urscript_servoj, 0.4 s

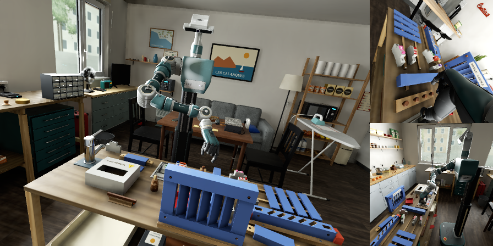R joints 60 16 -96 101 21 -71 59, 468 119 131, 10 -15 -98, 82 57 0, 43, tips 15 7 124, 15 86 125, 6 44 74, -10 40 66, -21 39 59. Torso joints 896. Base. Camera 1298 -55 546, -96 4 -29, -1 99 14
servoj([1.0410, 0.2773, -1.6701, 1.7679, 0.3693, -1.2319, 1.0384])
rq_move(140)
set_thumb([0.015, 0.007, 0.124])
set_index([0.015, 0.086, 0.125])
set_middle([0.006, 0.044, 0.074])
set_ring([-0.010, 0.040, 0.066])
set_little([-0.021, 0.039, 0.059])
set_torso([0.896])
set_base([0.000, 0.000, 0.0000])

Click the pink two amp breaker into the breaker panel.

servoj([1.0989, 0.1702, -1.7362, 1.6740, 0.4390, -1.0664, 0.8214])
rq_move(141)
set_torso([0.897])
set_base([0.000, 0.000, -0.0001])
